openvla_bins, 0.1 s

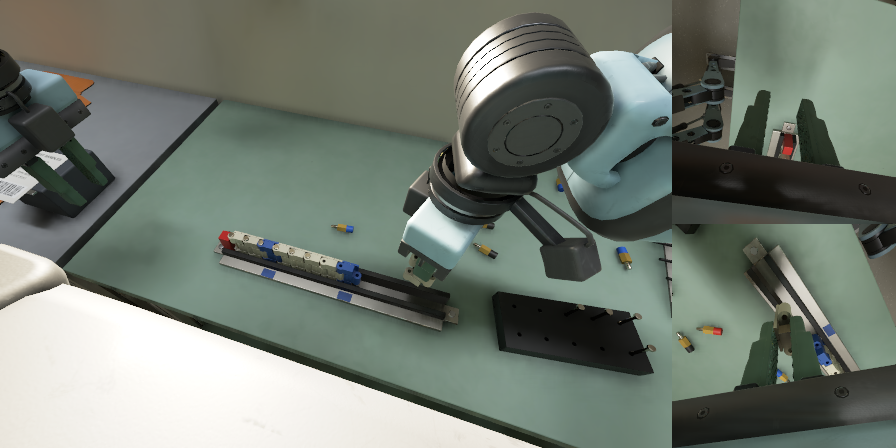R 109 47 343, 0 58 81, -65 62 -45, 13. L -325 -49 376, 0 58 81, 30 -78 55, 26. Base. Head 17 54. Camera 433, 0 -58 -81

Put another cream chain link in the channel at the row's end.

117 125 132 129 132 130 0 128 128 128 128 128 128 61 128 128 128 128 128
